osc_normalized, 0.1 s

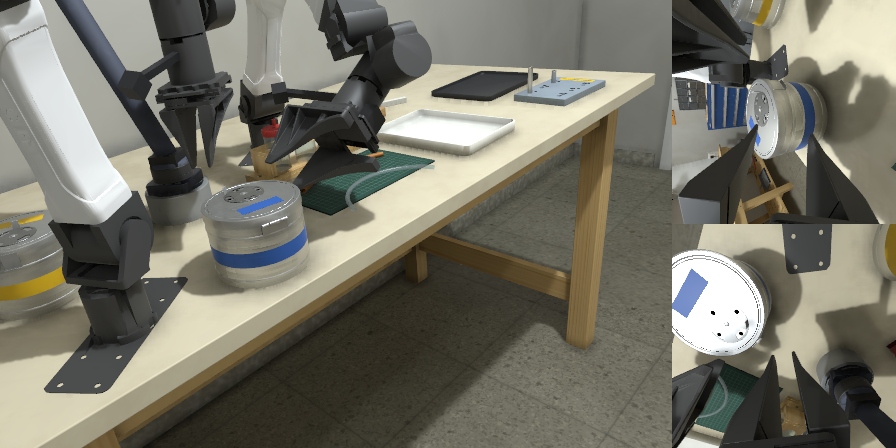R 109 -120 928, 0 1 -100, -100 -9 0, 19. L 210 -96 895, -47 -71 -52, 28 44 -85, 56. Camera 404 -731 1129, -19 88 -44, 98 15 -13

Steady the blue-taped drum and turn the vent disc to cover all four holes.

[0.022, -0.014, 0.002, 0.000, 0.000, 0.041, 0.49, 0.021, -0.039, -0.021, -0.011, 0.009, 0.023, -0.50]
